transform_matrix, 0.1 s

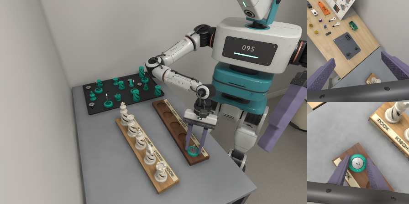R 493 -59 846, 37 7 -93, 19 -98 0, 46. L 701 186 1220, 55 -14 -82, 38 -83 40, 128. Camera 1008 80 1506, -65 -44 -62, -55 84 -1
right matrix: 0.910 0.189 0.370 0.493 0.175 -0.982 0.071 -0.059 0.377 0.001 -0.926 0.846; gripper: 0.046
left matrix: 0.744 0.378 0.552 0.701 0.531 -0.835 -0.144 0.186 0.406 0.400 -0.821 1.220; gripper: 0.128

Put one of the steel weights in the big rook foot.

right matrix: 0.910 0.189 0.370 0.493 0.175 -0.982 0.070 -0.059 0.376 0.001 -0.927 0.850; gripper: 0.045
